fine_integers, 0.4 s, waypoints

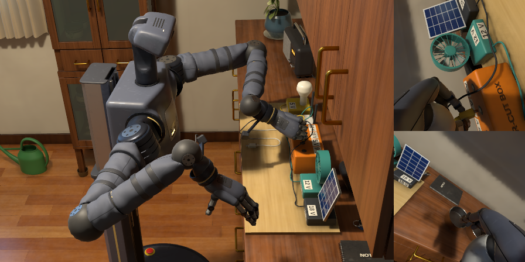R 370 -441 1129, 0 0 -100, 100 0 0, 96, tips 15 -12 123, 21 106 124, 4 106 125, -13 107 122, -28 104 102. L 555 101 1018, 58 58 -57, -68 73 4, 4, tips 16 -31 125, 16 -56 126, 7 -45 63, -11 -43 57, -22 -42 52. Base. Camera 501 -1517 2130, -16 81 -56, 99 16 -4
36962,-44060,112874,-22213,-22204,3,9600,1495,-1206,12306,2111,10566,12424,395,10633,12532,-1254,10669,12162,-2815,10436,10223,55543,10104,101826,-7934,20669,4703,383,1630,-3133,12470,1596,-5573,12609,676,-4458,6300,-1055,-4286,5673,-2234,-4220,5159,0,0,0

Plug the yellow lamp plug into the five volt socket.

36951,-44009,112921,-22212,-22209,-8,9600,1492,-1200,12307,2112,10562,12425,393,10631,12533,-1256,10666,12164,-2816,10434,10224,55498,10205,100954,-7914,20678,4757,0,1593,-4004,12234,1710,-4638,12304,673,-4460,6292,-1070,-4292,5681,-2200,-4217,5158,0,0,-3
